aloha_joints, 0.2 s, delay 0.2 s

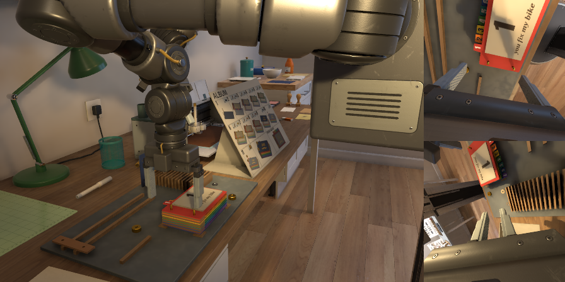R joints 110 -6 -146 66 -35 74 89, 529 -59 200, -55 13 -83, 83 -3 -55, 24. L joints 97 21 -117 120 -65 -7 99, 421 160 91, 0 0 -100, -100 -6 0, 110. Torso joints 712. Base. Camera 9 701 422, 48 -83 -29, -87 -49 -2
[1.689, 0.371, -2.047, 2.097, -1.137, -0.117, 1.733, 1.00, 1.915, -0.097, -2.550, 1.146, -0.603, 1.283, 1.545, 0.22, 0.712, 0.000, 0.000, 0.000]

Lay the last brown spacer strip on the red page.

[1.720, 0.517, -2.096, 1.908, -1.103, -0.023, 1.412, 1.00, 1.906, -0.151, -2.583, 1.085, -0.645, 1.022, 1.438, 0.12, 0.713, 0.000, 0.000, 0.000]
